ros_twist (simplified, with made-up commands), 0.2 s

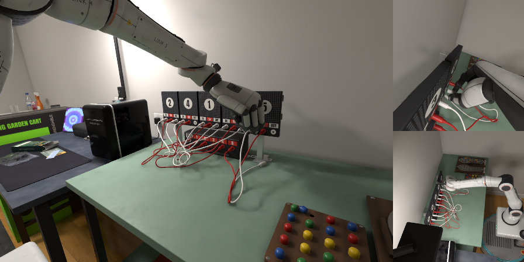R 723 -166 910, 33 -6 -94, 0 -100 7, 0, tips 33 52 178, 31 78 177, 8 62 105, -14 57 94, -30 55 84. Base. Camera 131 -386 1097, 77 58 -28, 59 -81 -6

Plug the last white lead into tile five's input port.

twist: {linear: {x: 0.000, y: 0.008, z: -0.001}, angular: {x: 0.00, y: 0.00, z: 0.00}}
gripper: {position: 0.000}
thumb: {thumb_x: 0.000, thumb_y: 0.000, thumb_z: 0.000}
index: {index_x: 0.000, index_y: 0.000, index_z: 0.000}
middle: {middle_x: 0.000, middle_y: 0.000, middle_z: 0.000}
ring: {ring_x: 0.000, ring_y: 0.000, ring_z: 0.000}
little: {little_x: 0.000, little_y: 0.000, little_z: 0.000}
cmd_vel: {linear: {x: 0.000, y: 0.000}, angular: {z: 0.00}}
